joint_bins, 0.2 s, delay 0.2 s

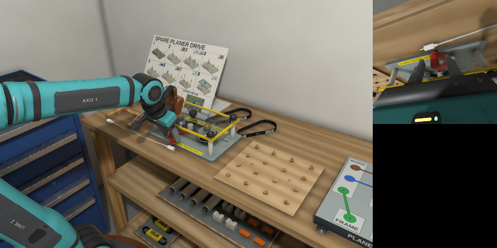R joints 18 -28 132 1 54 -4, 432 -118 52, 36 -10 -93, 26 96 0, 51. Camera -298 -589 612, 75 42 -51, 46 -89 -5

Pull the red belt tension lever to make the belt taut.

127 130 112 126 150 129 160
